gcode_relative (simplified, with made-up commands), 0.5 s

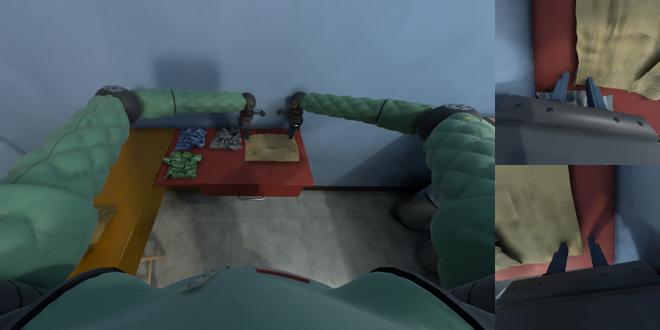R 875 -253 778, -2 0 -100, 100 -1 -2, 38. L 866 0 781, 0 0 -100, -100 2 0, 32. Base. Head 0 52. Camera 143 -3 1432, 61 0 -79, 0 -100 0

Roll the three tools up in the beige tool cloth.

T1 G91 G1 X-0.1 Y0.0 Z-4.9
T2 G91 G1 X-0.6 Y0.5 Z-6.0
